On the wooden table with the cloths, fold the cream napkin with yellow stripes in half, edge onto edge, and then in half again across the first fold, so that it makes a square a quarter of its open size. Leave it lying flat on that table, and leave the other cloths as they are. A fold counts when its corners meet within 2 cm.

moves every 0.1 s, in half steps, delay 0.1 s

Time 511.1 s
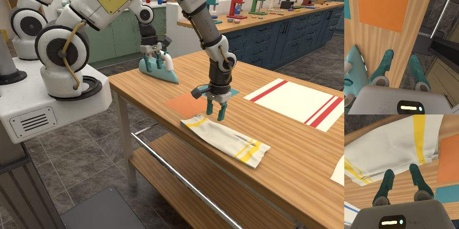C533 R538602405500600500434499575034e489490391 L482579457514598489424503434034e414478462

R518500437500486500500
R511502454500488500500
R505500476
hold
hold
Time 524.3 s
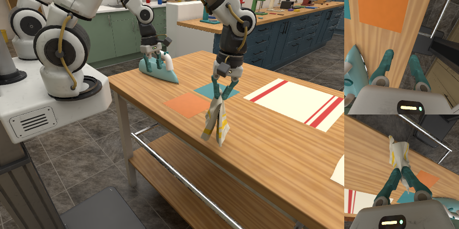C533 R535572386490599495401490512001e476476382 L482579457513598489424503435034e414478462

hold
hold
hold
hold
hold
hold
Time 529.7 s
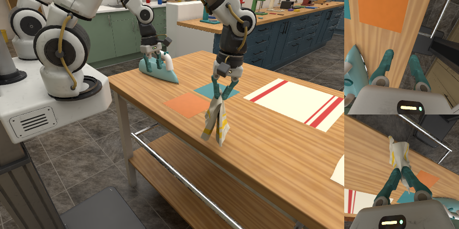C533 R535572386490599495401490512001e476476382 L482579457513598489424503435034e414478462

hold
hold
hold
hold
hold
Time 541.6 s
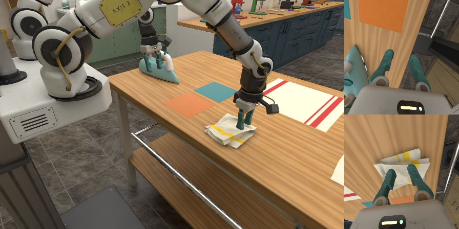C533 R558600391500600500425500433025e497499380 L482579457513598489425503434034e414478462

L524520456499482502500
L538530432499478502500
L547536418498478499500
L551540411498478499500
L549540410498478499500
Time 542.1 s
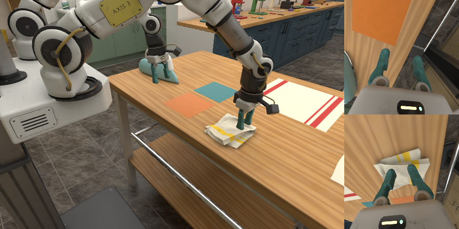C533 R558600391500600500425500433025e497499380 L491586442514598490436501424063e422482457

L548538412500480500500
L551538411500480500500
L551540411498478499500
L549540415498478499500
L541532427498478499500
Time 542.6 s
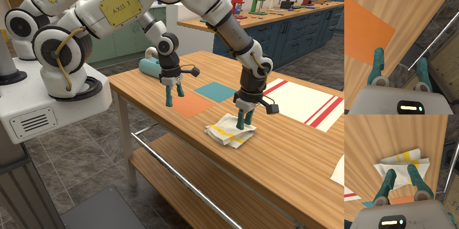C533 R558600391500600500425500433025e497499380 L506598418514599492453500412072e438498440

L531524442499480497500
L517514466499486497500
hold
hold
hold
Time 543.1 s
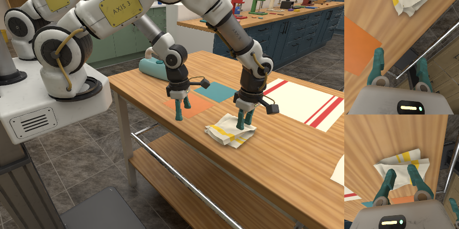C533 R558600391500600500425500433025e497499380 L511601410516599493462500408072e441505433

hold
R491496500500520500510 L492496503
R483496503500540500500 L486494506
R475496505500550500500 L480492508
R470496507501550498500 L477490511
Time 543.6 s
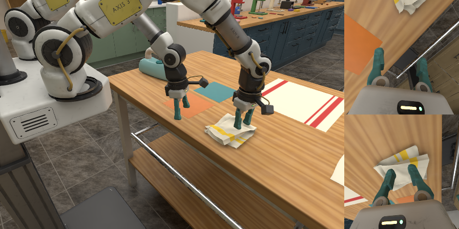C533 R557600391500600500415500448034e497498381 L509601410516598493462500408072e440503434

R468496506500550500500 L477492511
R470496507500550500500 L479492510
R468500506500550500500 L480494508
R468500506500548500500 L483494507
R468500506500548500500 L481494506
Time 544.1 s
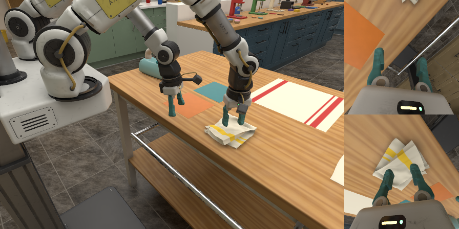C533 R549600393501600500400501490035e493493385 L504599413516598493462500408072e438499435

R470500507500550500500 L484494505
R467502508500550500500 L487494505
R468502506500550500500 L488496505
R468502506500548500500 L491496504
R470504507500550500500 L491496504
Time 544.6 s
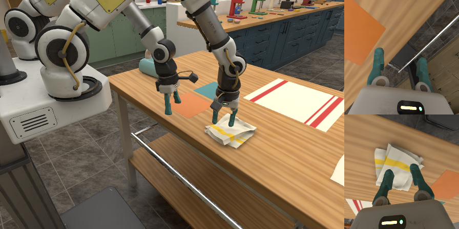C533 R542601395501600500406501534035e489490389 L501598414516598493462500408072e436496436

R470506507502550501500e490498524 L492496503
R472504506502550501500e490498524
R476504504500548500500e490498520 L496498500
R480502504500546500500
R488500501500530500500
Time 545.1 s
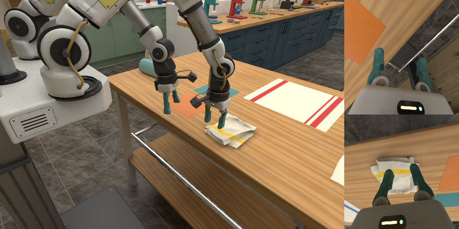C533 R535603396501600500430500571035e486489394 L500598415516598493462500408072e436495437

hold
L497498501
R497498501
R497502501
R496520500499498502500
R496540498
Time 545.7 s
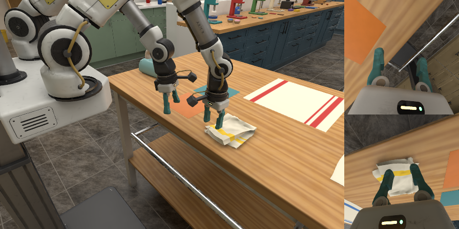C533 R534603397500600500436500577035e487490396 L500598415516598493462500408072e436495437

R496548500
R497542501
R496530500
R496518500
R497508501
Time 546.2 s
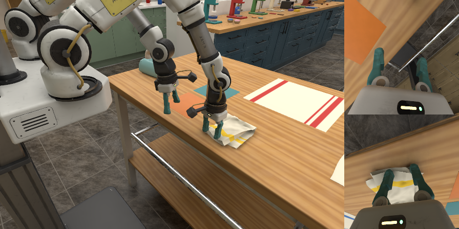C533 R534614396499600500436500577036e491496396 L501598415516598493462500408072e436495437

hold
hold
R496504500
hold
hold
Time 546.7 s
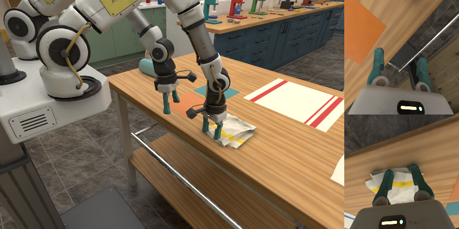C533 R534614396500600500436500577036e491496396 L500598415516598493462500408072e436495437

hold
hold
R496502500498500499500
hold
hold
R498502499499500502525
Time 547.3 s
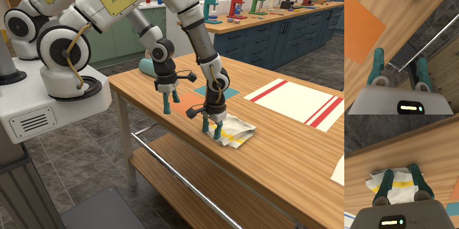C533 R534614397501600499436501577035e491496397 L500598415516598493462500408072e436495437

R499502497
R501502494
R504502491
R505502489
hold
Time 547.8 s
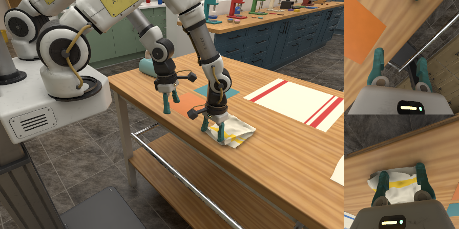C533 R535614395500600499436500577061e492496396 L500598415516598493462500408072e436495437

R499502497
hold
hold
hold
R498486499
R498472499
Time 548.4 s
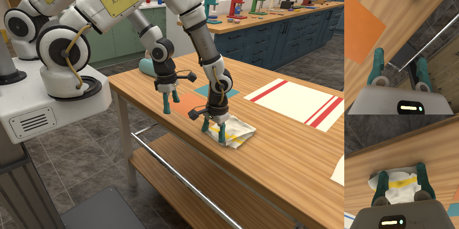C533 R536614395500600499436500577060e492497396 L500598415516598493462500408072e436495437

R503454499
R510442498
R526438497
R535446497
R526466497
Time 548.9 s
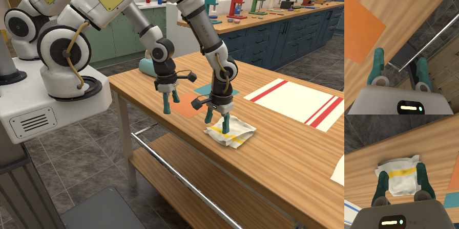C533 R538603394500600499436501577060e488491395 L500598415516598493462500408072e436495437

R510486498
hold
hold
R471514510503494499475
R448528519503488499500
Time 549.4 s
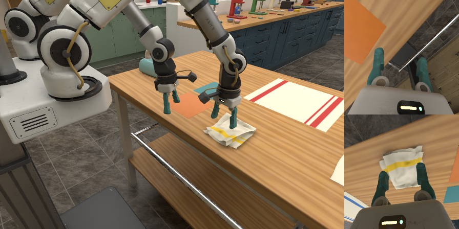C533 R542599394500600499436501577060e487490394 L500598415516598493462500408072e436495437

R447540516503490499500
R459542511
R479528503
hold
R497498501
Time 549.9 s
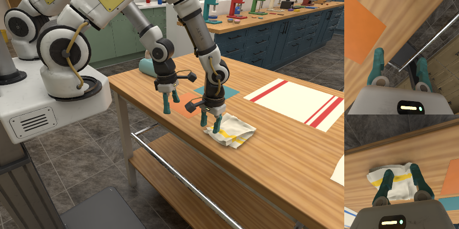C533 R532608397500600501431499573035e488491395 L501598415516598493462500408072e436495437

hold
R497498501
hold
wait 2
R497500501
R498514499
